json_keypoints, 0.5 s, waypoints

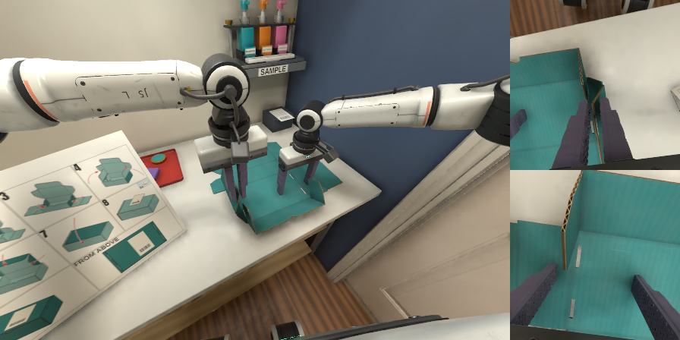R 507 -204 15, 1 0 -100, -26 96 0, 99. L 414 -9 129, 0 0 -100, -27 96 0, 14. Base. Head -9 45. Camera 148 -12 468, 71 -11 -70, -15 -99 0
{"right": {"points": [506.3, -204.3, 134.8, 523.0, -261.5, 14.8, 491.7, -146.6, 14.8]}, "left": {"points": [413.4, -8.8, 248.6, 409.0, 7.6, 128.6, 418.2, -25.2, 128.6]}, "base": [0.0, 0.0, 0.000], "head": [-0.152, 0.779]}

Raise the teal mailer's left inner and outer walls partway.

{"right": {"points": [504.9, -203.8, 120.9, 520.8, -262.0, 1.1, 489.5, -146.1, 0.8]}, "left": {"points": [418.9, -6.8, 247.2, 414.3, 9.6, 127.3, 423.4, -23.2, 127.2]}, "base": [0.1, 0.0, 0.000]}
